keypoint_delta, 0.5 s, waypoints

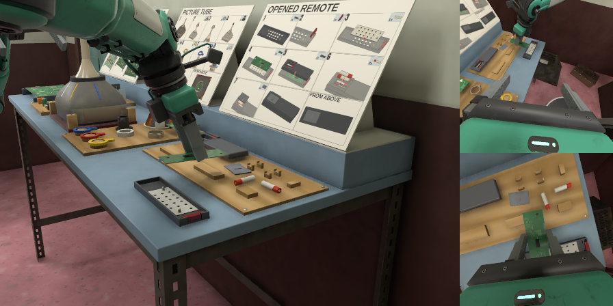R -62 220 719, 31 94 15, 45 -1 -89, 42. L -401 50 881, 59 58 -57, -71 4 -70, 110. Camera 292, 0 30 95, 100 0 0

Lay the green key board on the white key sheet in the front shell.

R510501445421499501476501579 L500500500500500499500500499
